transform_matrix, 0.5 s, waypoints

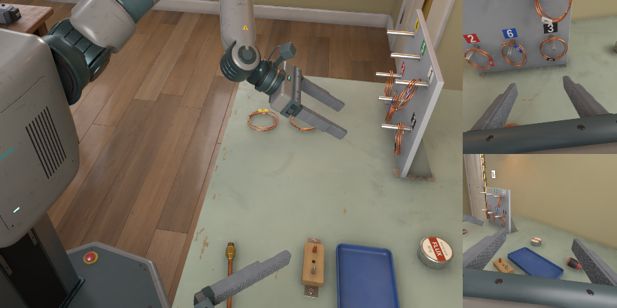R 643 -87 181, 59 80 -7, 80 -59 -6, 128. L 596 419 82, 85 19 -50, 22 -97 1, 89. Camera 638 -363 685, -26 68 -69, 94 35 0
right matrix: 0.087 0.803 0.589 0.643 0.024 -0.593 0.805 -0.087 0.996 -0.056 -0.071 0.181; gripper: 0.128
left matrix: 0.483 0.224 0.846 0.596 0.119 -0.975 0.190 0.419 0.867 0.009 -0.498 0.082; gripper: 0.089

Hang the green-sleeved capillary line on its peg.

right matrix: 0.087 0.803 0.589 0.643 0.025 -0.593 0.805 -0.087 0.996 -0.056 -0.072 0.181
left matrix: 0.783 0.309 0.539 0.517 0.258 -0.951 0.170 0.459 0.565 0.006 -0.825 0.062; gripper: 0.092
